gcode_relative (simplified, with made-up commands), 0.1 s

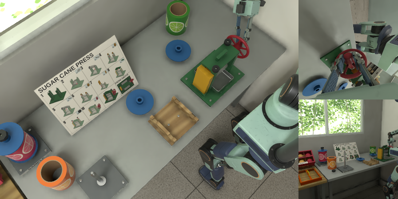R 377 -184 921, -49 42 -76, -85 -8 51, 33. Base. Camera 42 625 1982, 32 -25 -91, -63 -78 -1

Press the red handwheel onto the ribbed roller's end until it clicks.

G91 G1 X-0.4 Y2.6 Z0.1 A0.0 B0.0 C0.0 S21.6
